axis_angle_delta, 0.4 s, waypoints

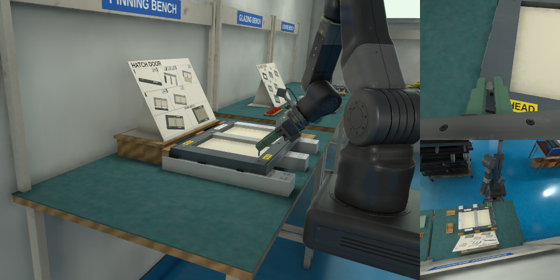R 372 -167 908, 70 21 -68, 29 -96 0, 10. Base. Camera 56 779 1202, 44 -86 -28, -88 -47 4

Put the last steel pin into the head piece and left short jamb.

position: -0.1 0.0 -0.8; rotation: 0.69 -0.67 0.28 0.1; gripper: 0.0
base: 0.0 0.0 0.0
